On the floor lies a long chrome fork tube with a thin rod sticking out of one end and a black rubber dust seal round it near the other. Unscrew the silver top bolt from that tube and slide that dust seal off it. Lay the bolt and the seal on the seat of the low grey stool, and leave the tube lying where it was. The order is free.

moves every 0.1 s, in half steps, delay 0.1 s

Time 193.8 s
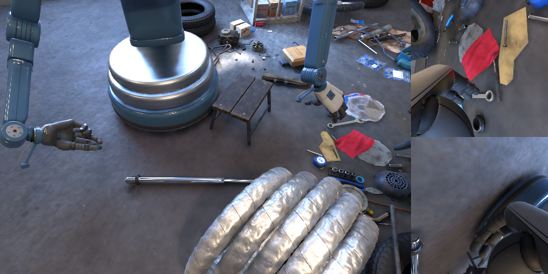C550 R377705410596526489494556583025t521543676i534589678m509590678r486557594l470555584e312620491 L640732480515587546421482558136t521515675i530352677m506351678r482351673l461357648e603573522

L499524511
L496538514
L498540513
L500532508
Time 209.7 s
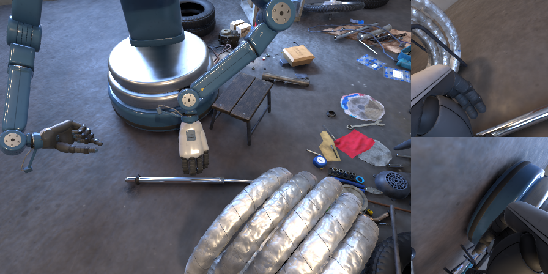C550 R377705409596526489500538593017t521539676i522594678m509562606r486557594l470555585e316621485 L469719394494600500487499599040t521464677i530403678m506403678r482402673l461399655e557608478

R500496503503500500500 L376538493491512508500e407540486
R501498501503500500500 L383538495491512508500e408538491
R501498499503500500500i501500500 L401534497490510507500e419532497
R500498500504500499500 L418526498491508505500e432524499
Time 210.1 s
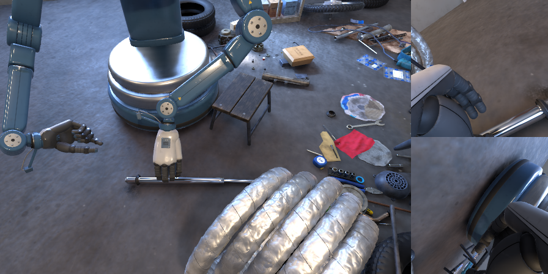C550 R377706410596527489501536593017t521539676i522594678m508562606r486557594l470555585e316621485 L442728391489599496497503600040t521464677i530403678m506403678r482402673l461399655e538616474

L441520499494504505500e448518501
R500498500503502500500 L458514498496504504500
L480506499
Rm499500500
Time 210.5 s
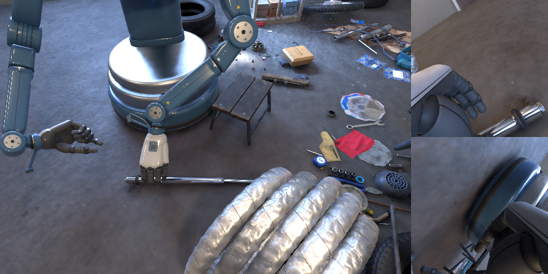C550 R377706410596527489502533594017t521539676i523593678m508562606r486557594l470555585e317621484 L430732391487599493501507600040t521464677i530403678m506403678r482402673l461399655e526620474

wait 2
Ri500501500m499499499
hold
R501496501i501501500m499500500 L501500499
Rm499500500
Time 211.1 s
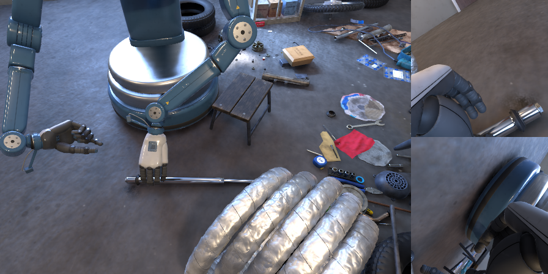C550 R377706410596526489502533594017t521539676i524593678m507562606r486557594l470555585e317621484 L430732391486599493501507600040t521464677i529403678m506403678r482402673l461399655e525620474

Ri501501500m499500500
Rm499500500
Rm499500500
Rm499500500
Rm499500500 L501506501
Rm499500500 L503522503
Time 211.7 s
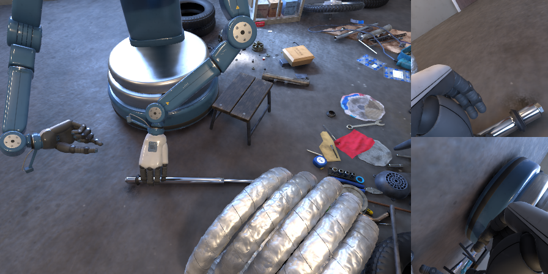C550 R377705410596526489502533594017t521539676i526594678m505562606r486557594l470555585e317621484 L430732391486599493501507600040t521464677i529403678m506403678r482402673l461399655e525620474

Rm499500500 L504536504
Ri500501500m498500500 L503544506499502501500
Ri501500500 L504538504e477508504
L504528502
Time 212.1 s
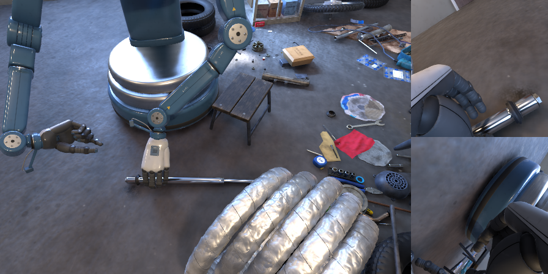C550 R377705410596527489502533594017t521539676i526594678m504562606r486557594l470555585e317621484 L431741391486599493502507600040t521464677i529403678m506403678r482402673l461399655e521622476

L500514500
Rm498500500 L499510501
Ri500501500 L500506500
hold
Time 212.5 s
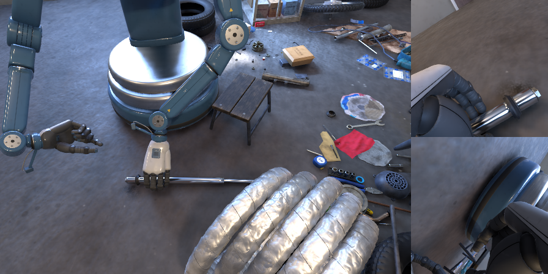C550 R377705410596527489502533594017t521539676i528594678m503562606r486557594l470555585e317621484 L431745391486599493502508600040t521464677i529403678m506403678r482402673l461399655e519623476

Ri500501500m498500500 L500498500500500500500
hold
Ri501500500m498500500
Lt500496500i500502500m500503500r500503500l500503500
Lt500494500i500504500m500504500r500505500l500505500
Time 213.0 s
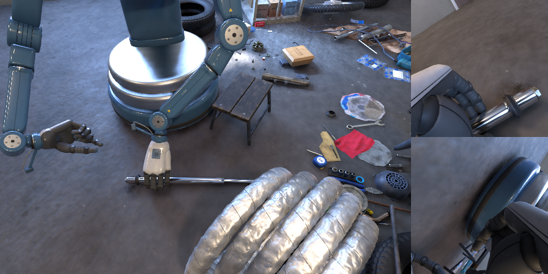C550 R377705410596526489502533594018t521539676i530594678m502562605r486557594l470555585e317621484 L431745391486599493502507600040t521464677i529403678m506403678r482402673l461399655e518623476

Lm500504500l500505500
Lt500495500i500504500m500504500r500505500l500505500
Lt500496500i500504500m500504500r500505500l500505500
Lt500501500m500504500r500505500l500505500
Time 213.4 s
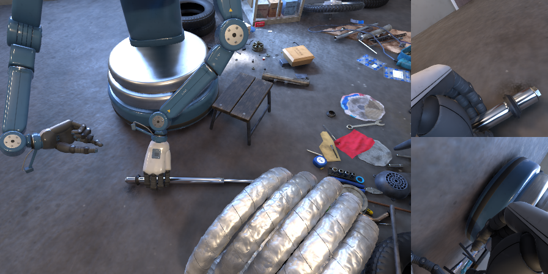C550 R377705410596526489502533594017t521539676i531594678m501562605r485557594l470555585e317621484 L431745391486599493502507600030t522458677i529407678m506408678r482407673l461405655e518623476

Li500504500m500505500r500505500l500505500
Li500504500m500499500r500499500l500505500
Li500504500r500499500l500505500
L500498503t500492498i500501499m500502499r500501499l500501500
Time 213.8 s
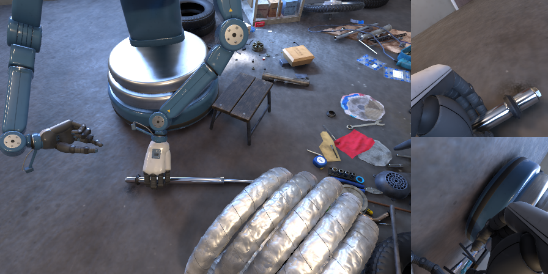C550 R377705410596526489502533594017t521539676i531594678m501562605r485557594l470555585e317621484 L431745391486599493502508600028t522460677i529411678m506411678r482411673l461411655e518623476

Rr499500500 Lt501482496i500506498m500506499
Lt502474492i500512496m500508498r500503499
Lt502474491i499514495m500508497r500504499
Lt502474491i499515495m500509496l500501500
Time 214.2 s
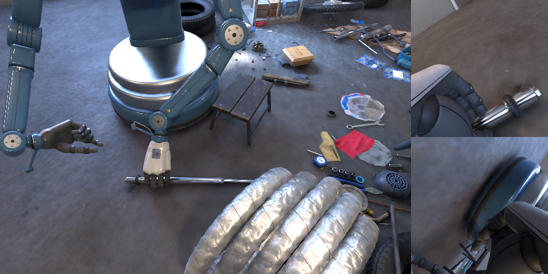C550 R377705410596526489502533594017t521539676i531594678m501562605r485557594l469555585e317621484 L431745391486599493502507600023t522455676i529411678m506411678r482411673l461412655e518623476

hold
hold
hold
hold
hold
hold
L500496500
hold
hold
hold
hold
hold
hold
hold
hold
hold
hold
hold
hold
Rr499500500
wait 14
Lt502475492i500514496m501510496r501504499
hold
R501496501501500499500 L499494501
R503496506504502499500 L500488503500500503500
R507498510507504499500 L501478507500500506500
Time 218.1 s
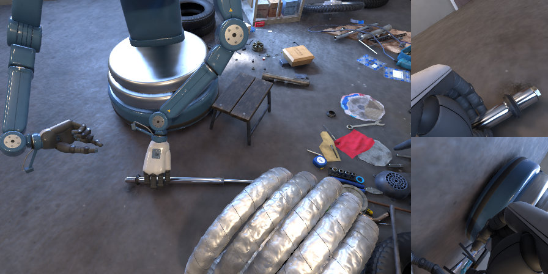C550 R377705410596526489502533594017t521539676i531594678m501561605r484557594l469555585e317621484 L431745391486599493502507600023t521456676i530411678m506411678r483411673l460413655e518623476

R509498516510504499500 L502468509500502506500
R512498522511506498500 L504462513500502508500
R516498526516510497500 L509456519501504510500e556486503
R518500529520512495500 L512444532502508514500e569484505
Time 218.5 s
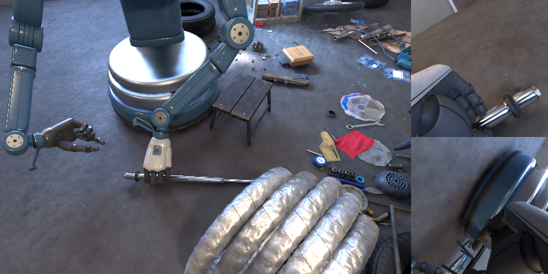C550 R378705413596526488505526596017t521539676i531594678m501561605r484557594l469555585e317622486 L431740393482598493503508600023t521456676i530412678m506411678r483411673l460413655e525623478

R521500532523512496500 L516438539502510514500e579478510
R524500535526512496500e501502516 L520440544502512514500e579474513
R529500530526512496500e497500508 L520442544502512514500e574474511
R531504523527512494500 L519446542504512513500
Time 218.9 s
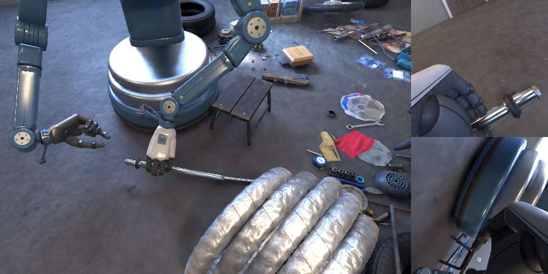C550 R383706419595527483515509598017t521539676i531594678m501561605r484557594l469555585e319624491 L434729401472596495509508599023t521456676i530412678m506411678r483411673l461413655e540619480

R535506515526510493500 L515454535504510513500
R535506506522508494500 L511462528504508510500
R537506496520506495500 L509472522504506507500
R536508495519506497500e523504472 L505478514501504504500
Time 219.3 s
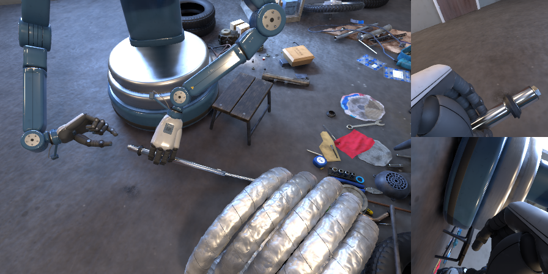C550 R390707422595526481522490597017t521539676i531594678m501561605r484557594l469555585e322626492 L436720409464593499516508598023t521456676i530412678m506411678r483411673l460413655e553614484

R532506493516504497500e514500471
R521504497511504498500e510500478
R516502497509502498500e512502484 L500494500
R511500498504502499500
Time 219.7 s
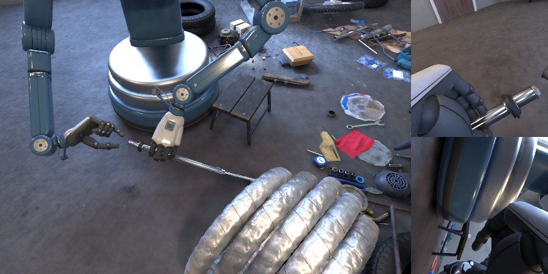C550 R396709421595526481525478594017t521539676i531594678m501561605r484557594l469555585e326627487 L437718411463593500518507598023t521456676i530412678m506411678r483411673l460413655e555613484

hold
R500498500500500500500
hold
hold
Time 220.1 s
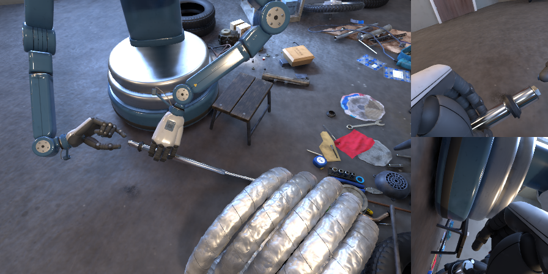C550 R398709420595526481526475593017t521539676i531594678m501561605r484557594l469555585e327627486 L437717411463593500518507598023t521456676i530412678m506411678r483411673l461413655e555613484

hold
hold
L500496500
hold
hold
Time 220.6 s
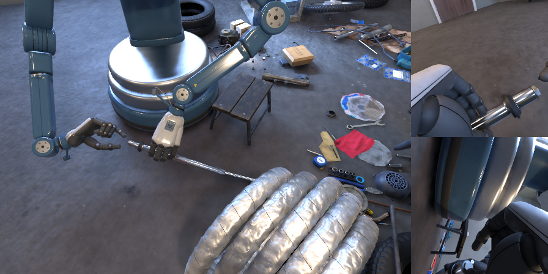C550 R398709420595526481526475593017t521539676i531594678m501561605r484557594l469555585e327627486 L437718411463593500518507598023t521456676i530412678m506411678r483411673l461413655e555613484

Lt503474492i499513496r500505498
hold
hold
hold
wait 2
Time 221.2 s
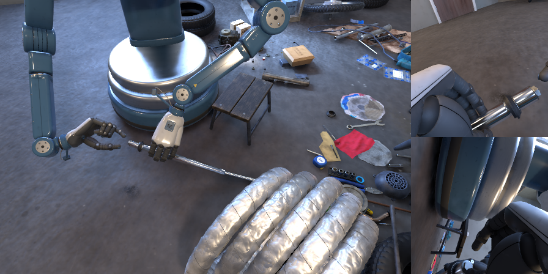C550 R398709420595526481526475593017t521539676i531594678m501561605r484557594l469555585e327627486 L437718411463593500518507598023t521456677i530412678m506412678r482412672l461413655e555613484

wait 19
Lt504474492i499512497m500510496
hold
hold
hold
hold
hold
R514496498
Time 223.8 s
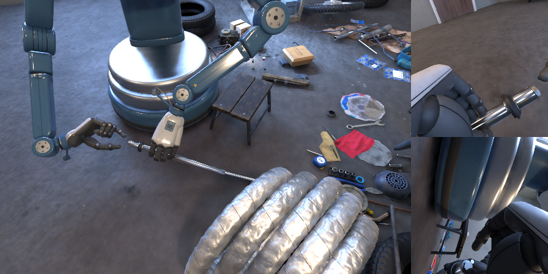C550 R398709420595526481526475593017t521539676i531594678m501561605r484557594l469555585e327627486 L437718411462593500518507598023t521456677i529412678m506412678r482412672l461413655e555613484

R529496493
R536498492
R533500492
R524500494
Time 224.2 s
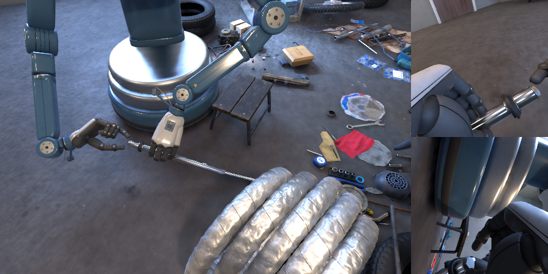C550 R403709419595526481526475593017t521539676i531594678m501561605r484557594l469555585e329628485 L437718411462593500518507598023t521456677i529412678m506412678r482412672l461413655e555613484

R517500495
R510502499
R508500500
hold
